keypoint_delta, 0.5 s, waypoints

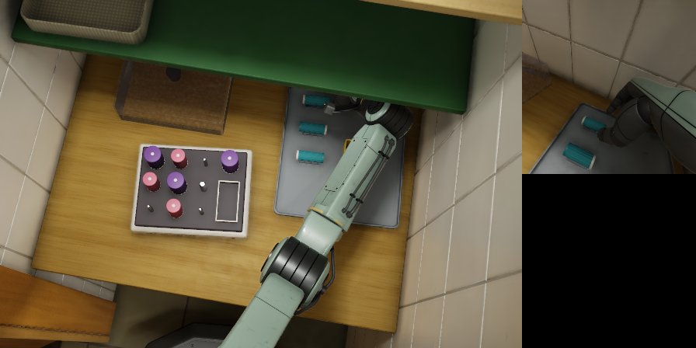R 155 1357 549, -35 94 3, 12 1 99, 22, tips 20 28 149, 20 85 150, 8 53 89, -13 48 80. Base. Camera 2273, 0 97 26, 100 0 0

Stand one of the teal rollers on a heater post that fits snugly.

R495527499502501508502501498t500500500i500500500m500500500r500500501 B500500500
